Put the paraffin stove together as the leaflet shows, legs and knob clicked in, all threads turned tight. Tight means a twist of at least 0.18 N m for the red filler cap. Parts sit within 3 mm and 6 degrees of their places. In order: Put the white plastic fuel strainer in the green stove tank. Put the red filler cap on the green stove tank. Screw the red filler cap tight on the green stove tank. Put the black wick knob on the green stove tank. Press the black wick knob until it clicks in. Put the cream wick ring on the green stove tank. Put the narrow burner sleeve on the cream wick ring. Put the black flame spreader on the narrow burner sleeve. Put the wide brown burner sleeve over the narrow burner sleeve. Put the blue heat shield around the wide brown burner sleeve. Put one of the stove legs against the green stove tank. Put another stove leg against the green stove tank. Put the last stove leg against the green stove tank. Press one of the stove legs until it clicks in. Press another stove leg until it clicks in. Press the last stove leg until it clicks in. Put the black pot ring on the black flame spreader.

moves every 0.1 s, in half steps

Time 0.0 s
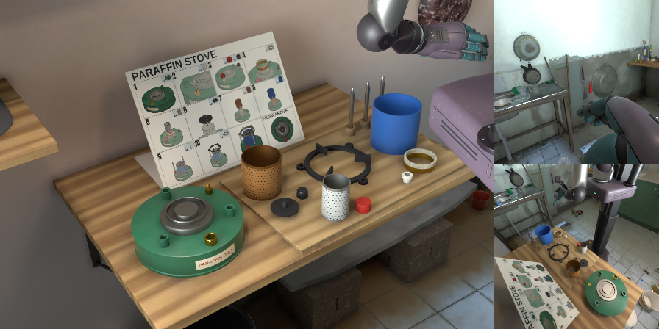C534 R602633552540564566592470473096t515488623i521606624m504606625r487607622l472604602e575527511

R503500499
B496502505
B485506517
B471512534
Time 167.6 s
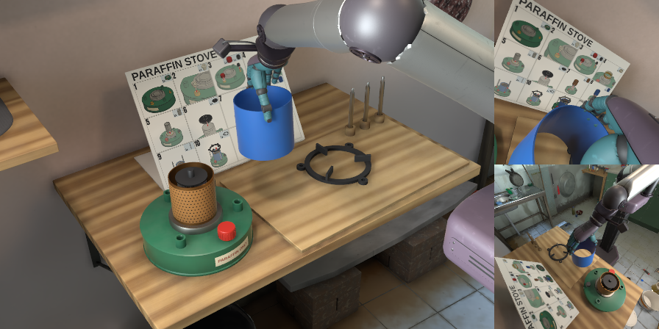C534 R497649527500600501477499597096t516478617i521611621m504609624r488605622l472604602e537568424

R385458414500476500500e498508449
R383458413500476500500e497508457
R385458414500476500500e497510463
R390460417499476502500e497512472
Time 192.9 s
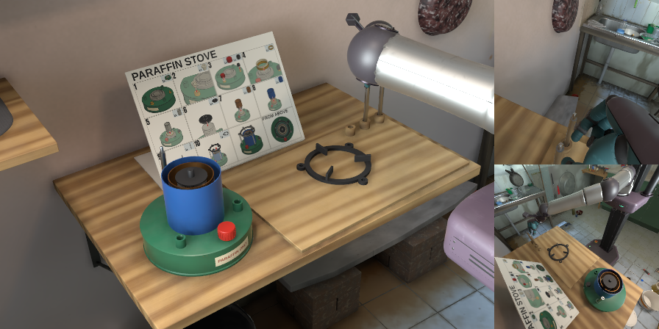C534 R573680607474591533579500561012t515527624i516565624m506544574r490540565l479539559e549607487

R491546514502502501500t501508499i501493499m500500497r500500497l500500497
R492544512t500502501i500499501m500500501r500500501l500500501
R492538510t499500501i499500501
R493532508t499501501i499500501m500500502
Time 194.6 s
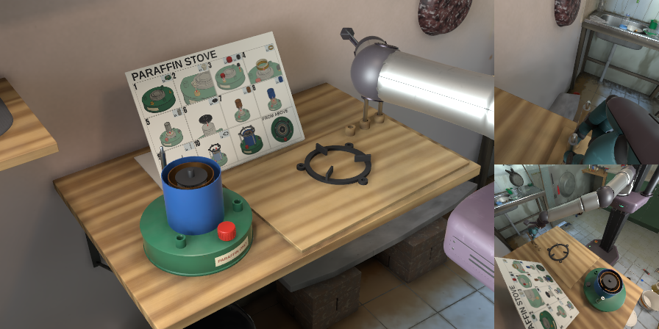C534 R571689610474591534580500561000t515536624i516558625m507544568r490540560l479540554e552616489

R496426488500490500500m500500497r500501498l500501498e487444487
R485412474500482500500
R464420442500472500500m500500497r499501498l500501498
R445442412500464500500
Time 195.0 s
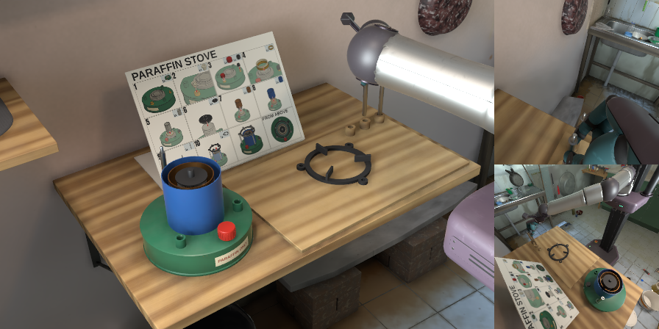C534 R569678608472590532576500565000t515536624i516558625m507544565r491541558l479541552e549605486

R431464391500460500500
R426480379500460500500m500501499r500502499l500501499
R423488376500460500500
R423492376498460499500
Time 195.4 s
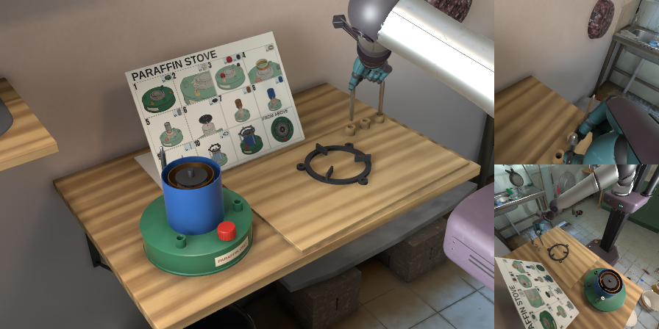C534 R557672589465590526559500581000t515536624i516558625m507545563r490542556l478542551e548581477

R426492379498462499500
R427488383498462499500
R424486384500462500500
R419482383500460500500
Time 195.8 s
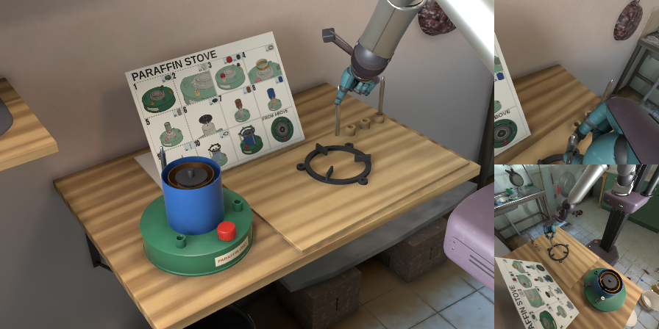C534 R547672572462591519544500590000t515536624i516558625m507545563r490543556l478542550e566559478

R416480379500458500500
R414482377500458500500
R417484376499460502500
R419486376499460502500
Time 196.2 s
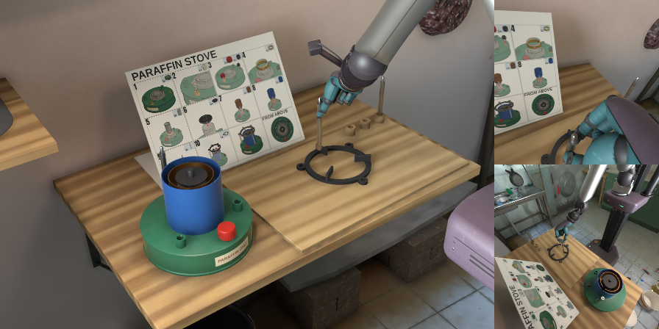C534 R532669551459591509521500598000t515536624i516558625m507545563r490543556l478542550e576551476

R421486377499460502500
R421488377499460502500
R421488377499460502500
R421488377500460500500
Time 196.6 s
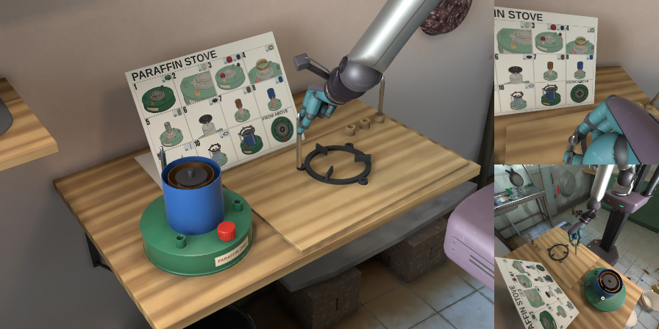C534 R519667531457590500499500600000t515536624i516558625m507545563r490543556l478542550e579547473

R421486377500460500500
R421488377500460500500
R421488377499460502500
R421488377499460502500
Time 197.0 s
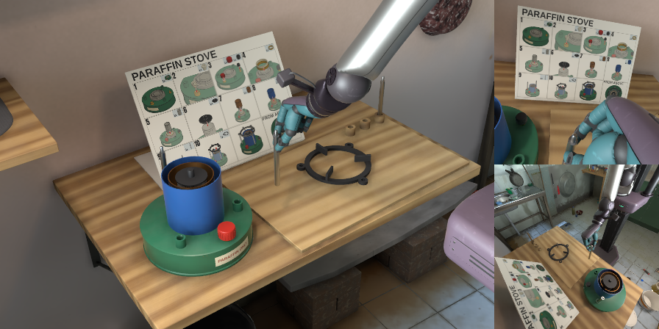C534 R506666511459591491478500597000t515536624i516558625m507545563r490543556l478542550e577545469

R423488377500460500500
R421486377500460500500
R418488378500460500500
R415488381497460501500t502511497
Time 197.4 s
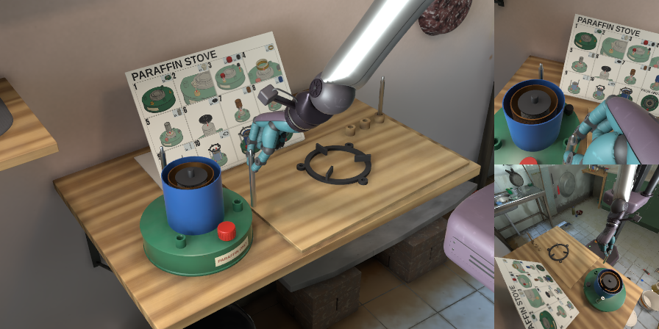C534 R493664492462591482457500590000t515536624i516558625m507545563r490543556l478542550e573544464

R404492397497456501500
R389496415498454499500
R380502450500456500500
R379508485500460500500
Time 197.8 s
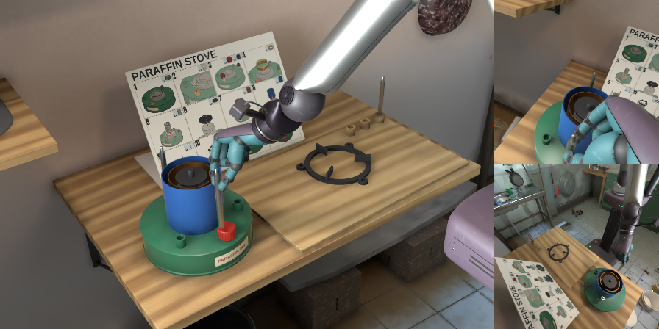C534 R477664477468591473437501578000t516536624i516558625m507545563r490543556l478542550e566548462

R391512510499466502500
R406516524499470502500
R431520524501478503500
R454524518501486503500
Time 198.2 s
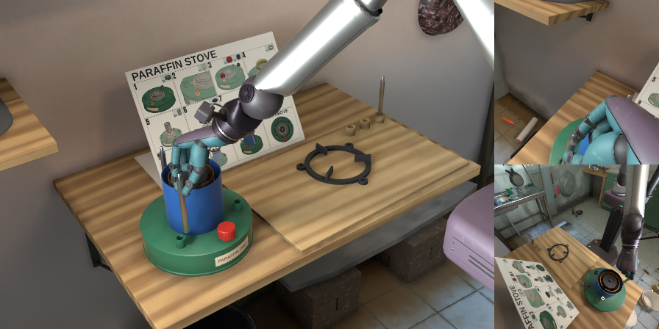C534 R460666479473591467424501565000t516536624i516558625m507545563r490543556l478542550e558557467

R477520511
hold
hold
hold
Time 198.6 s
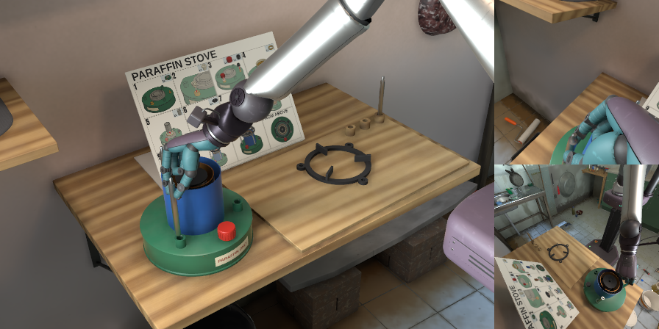C534 R457669480473590467422500563000t516536624i516558625m507545563r490543556l478542550e557561470

R502498501
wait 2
R504500501498500499500
R506502502496500499500
R507506504
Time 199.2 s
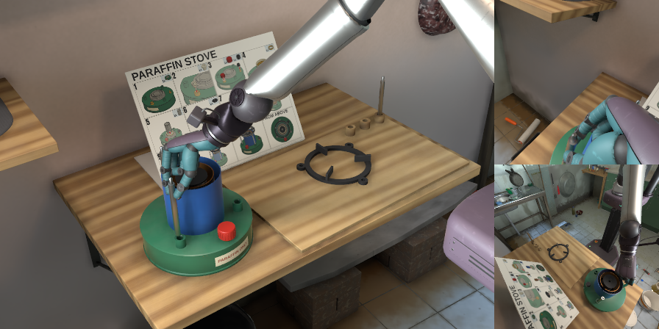C534 R457669480473590466422500563000t516536624i516558625m507545563r490543556l478542550e556562471

R506508502
R506510502
R504512499
R503512499
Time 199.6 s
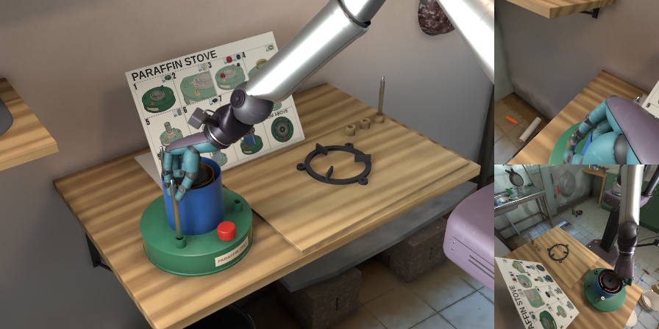C534 R458671481474590465422501563000t516536624i516558625m507545563r490543556l478542550e556563472

R503512499
R503512499
R503512499
R503512499
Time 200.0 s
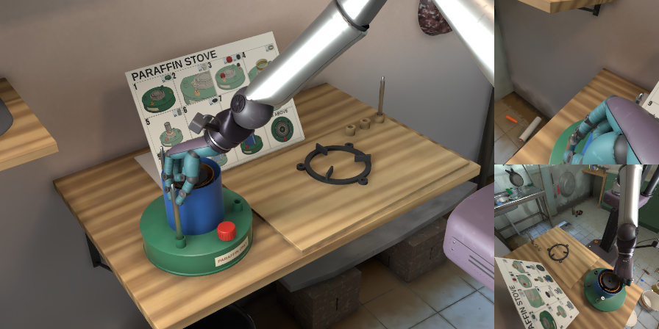C534 R458674481474590465422501563000t516536624i516558625m507545563r490543556l478542550e556565473

R503512499
R502512501
R504512501
R504512501
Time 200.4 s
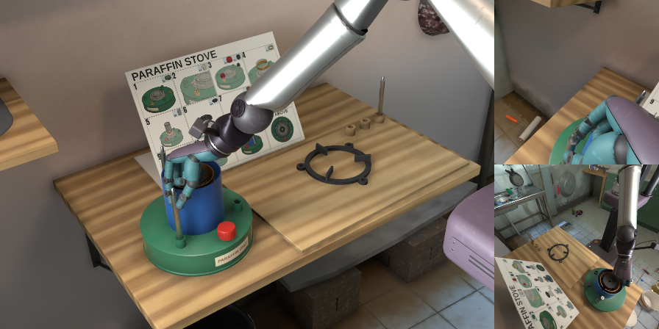C534 R458676481474590465422501563000t516536624i516558625m507545563r490543556l478542550e555567474

R504512499
R503498499
hold
hold
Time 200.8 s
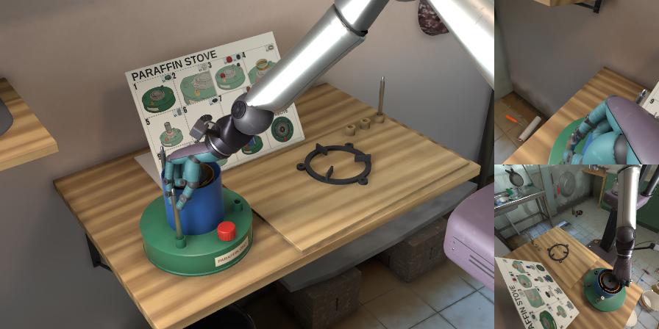C534 R458676481473590466422501563000t516536624i516558625m507545563r490543556l478542550e555567475

hold
hold
hold
Rt501510496
R504496499t500505499i500496499
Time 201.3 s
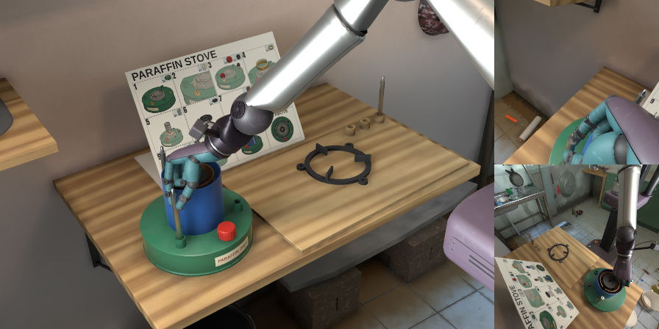C534 R458676481474590465422501563000t516536624i516558625m507545563r490543556l478542550e555567474

Rt500499500i500501500
Rt500498500i500502500
Rt500496500i500504500
Rt500490500i499509500m500499503r500499502l500499502
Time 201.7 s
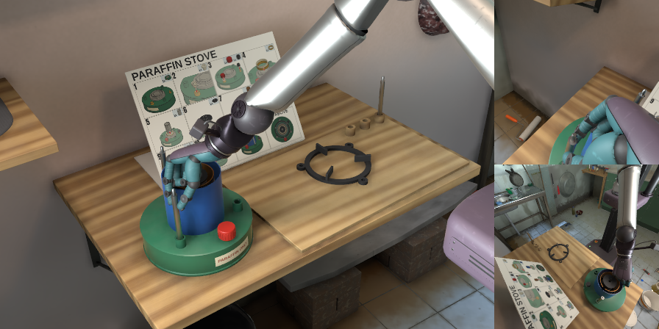C534 R458676481474590465422501563004t516534624i516561625m507545563r490543556l478542550e555567474

Ri499507500m500500504r500499503l500499503
Rt499495500m500499508r500500505l501498506
Ri500501500r500500505l501499503
Rm499501504r500499503
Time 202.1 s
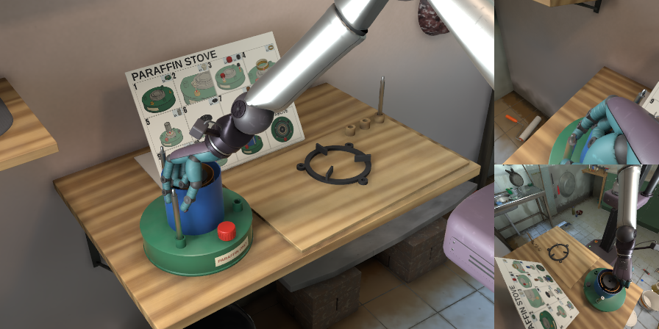C534 R458676481474590465422501563015t515526624i515568625m507544570r490542561l478540556e556567474

Rm499500502r500500502l501499503
Rm500500502r500500502
Rm500499503
R503494499t500499500i500501500m500500502r500500502l500500502
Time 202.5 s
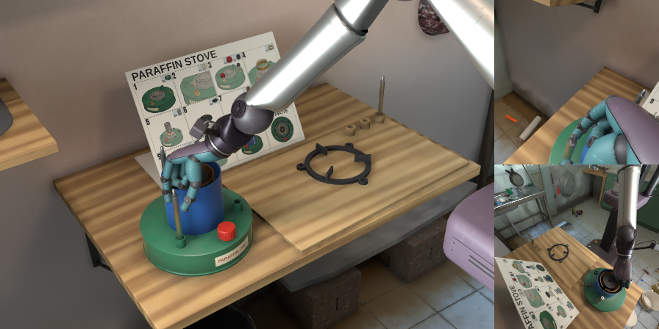C534 R458676481474590465422501563016t515526624i515568625m506544572r490542563l479539558e556567474

R507480504
R516462514500502500500r500499501
R535444533500508500500r500499501
R555438552500518500500
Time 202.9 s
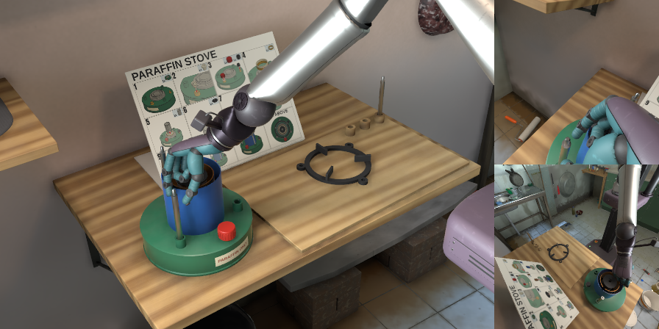C534 R459673482473590466423501563017t515525624i515569625m506544574r490541565l479539560e558563474

R575446571500524500500
R590460585500530500500
R601478597500532500500
R604490600500534500500
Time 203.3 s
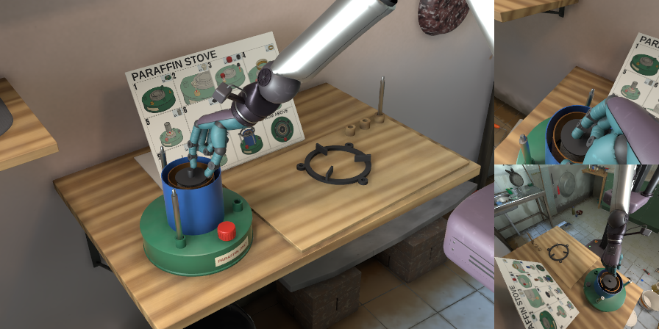C534 R470665493469590469432501573017t515525624i515569625m506544574r490541566l479539560e567555474

R606498600500532500500
R606500598501532498500
R606502598501532498500
R608502601501532498500
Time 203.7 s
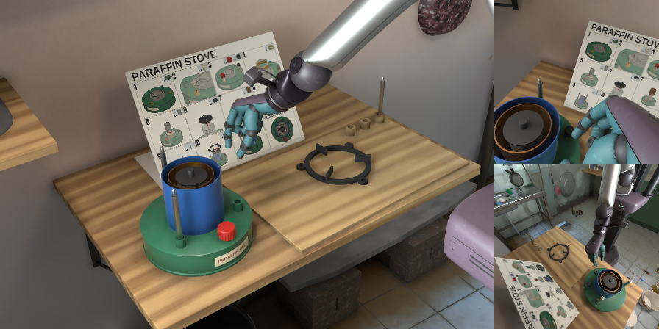C534 R488665512464590476448502585017t515525624i515569625m506544574r490541566l479539560e577552478

R608502601500534500500
R608502601502534501500
R606502600502532501500
R606504600500532500500
